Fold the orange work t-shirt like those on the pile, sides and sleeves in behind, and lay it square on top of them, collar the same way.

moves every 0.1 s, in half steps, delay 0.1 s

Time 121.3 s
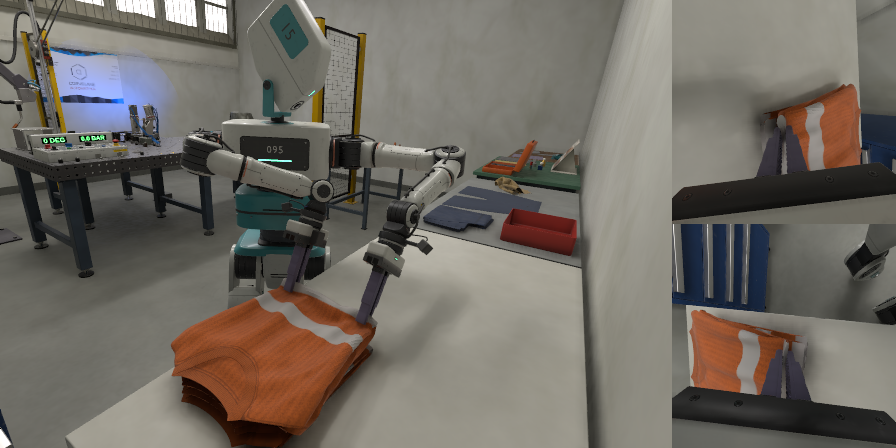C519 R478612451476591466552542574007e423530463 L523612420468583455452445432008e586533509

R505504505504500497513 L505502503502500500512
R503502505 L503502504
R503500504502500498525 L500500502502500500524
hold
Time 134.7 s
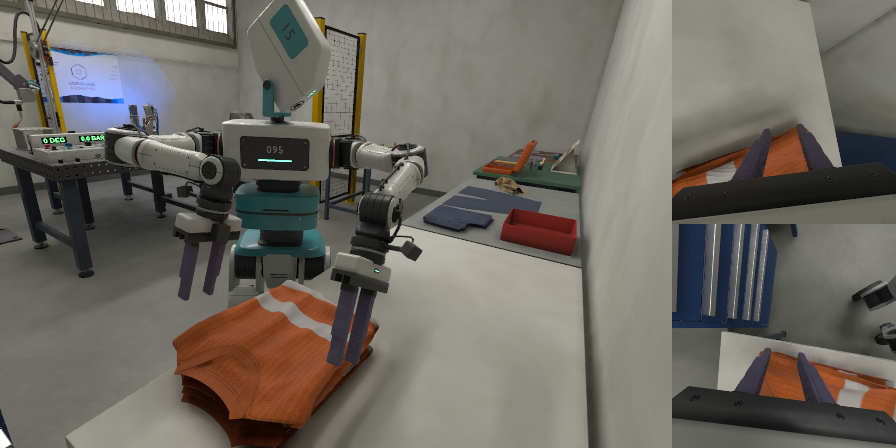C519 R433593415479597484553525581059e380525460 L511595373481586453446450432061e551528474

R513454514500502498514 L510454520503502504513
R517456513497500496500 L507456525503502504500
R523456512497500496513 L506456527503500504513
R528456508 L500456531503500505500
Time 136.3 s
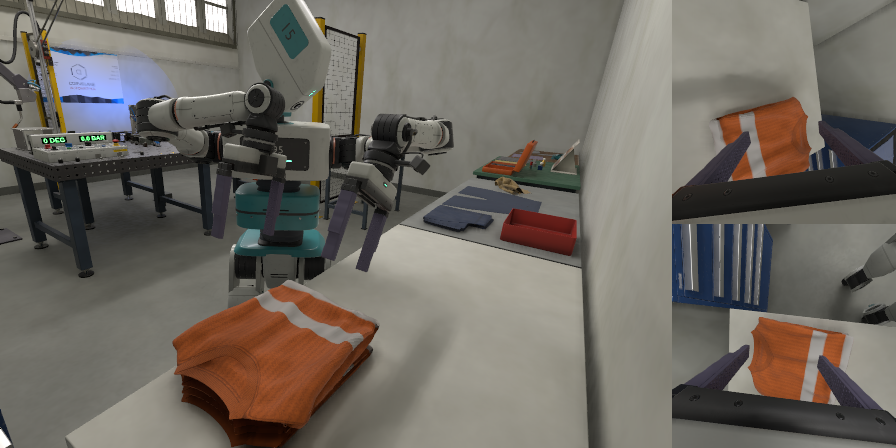C519 R459562420486597480555524580125e400510462 L510565398472587458451450429126e568514490

L500498500502500502500
hold
hold
hold
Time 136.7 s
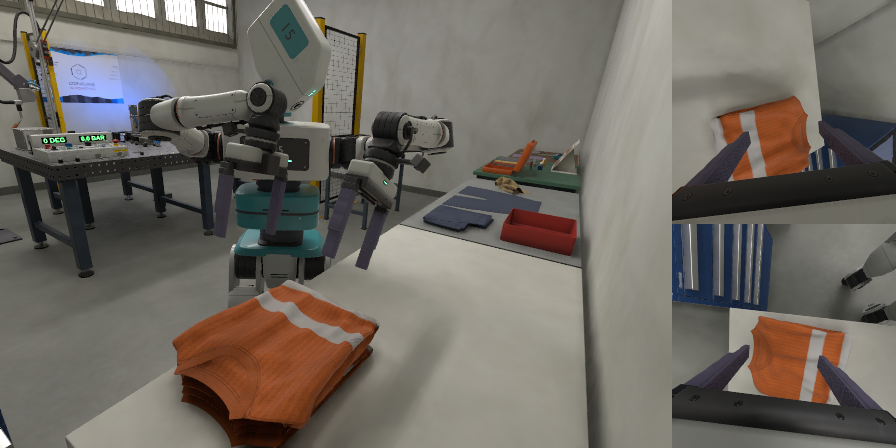C519 R459562420486597480555524580125e400510462 L510564398472587459451450428126e568514489

hold
hold
hold
hold
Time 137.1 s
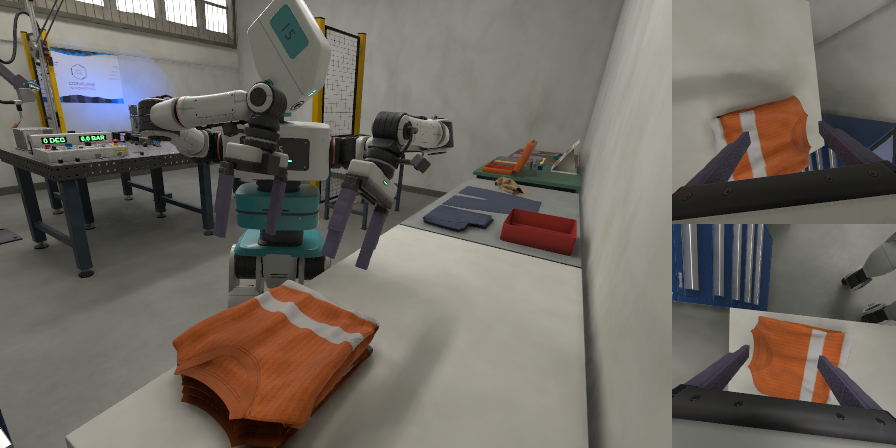C519 R459562420486597480555524580125e400510462 L510564398472587459451450428126e568514489

hold
hold
hold
hold
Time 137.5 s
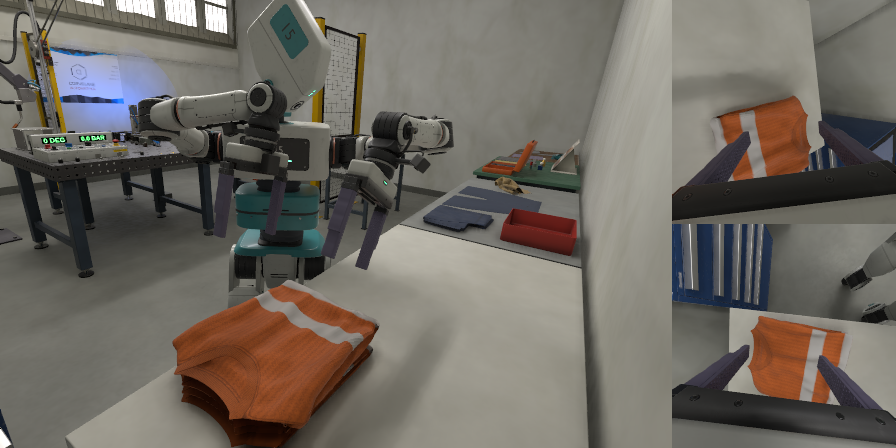C519 R459562420486597480555524580125e400510462 L510564398472587459451450428126e568514489

done
